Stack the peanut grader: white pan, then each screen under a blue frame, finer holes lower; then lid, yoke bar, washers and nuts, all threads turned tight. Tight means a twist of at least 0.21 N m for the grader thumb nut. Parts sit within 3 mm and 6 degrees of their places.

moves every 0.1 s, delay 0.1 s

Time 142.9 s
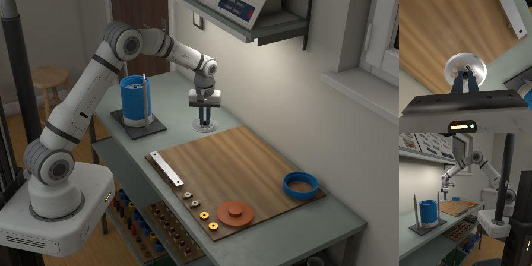C533 R502745647501600500400501508011e442641592

R467476539
R467476538
R466477539
R466477539
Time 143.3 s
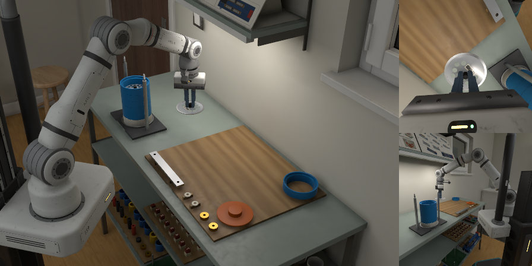C533 R489735662501600500400501508011e434639597

R465477539500499501500
R465478538
R463481538
R461483536
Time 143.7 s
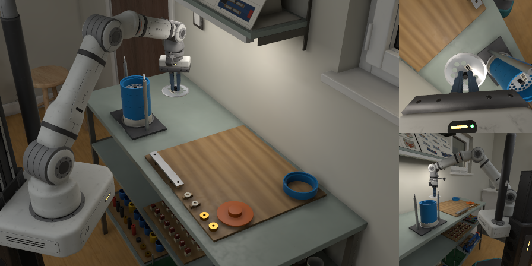C533 R475726678500600499400500508011e427640603

R457485533
R453488528
R449493519
R447498511
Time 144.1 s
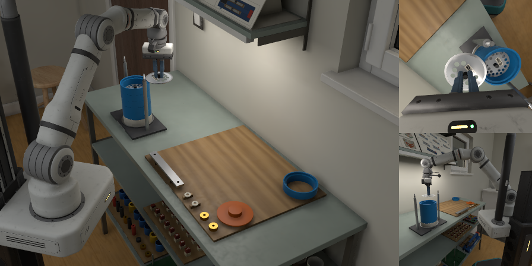C533 R458720691500600499400500508011e420642609

R452503503
R461508500
R477516498
R489521499
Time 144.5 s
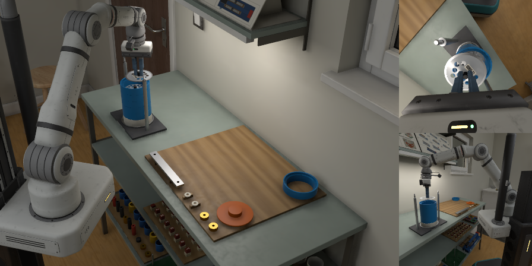C533 R439721694501600500400501508011e411639608

R497519499
R499513500
R500506500
hold
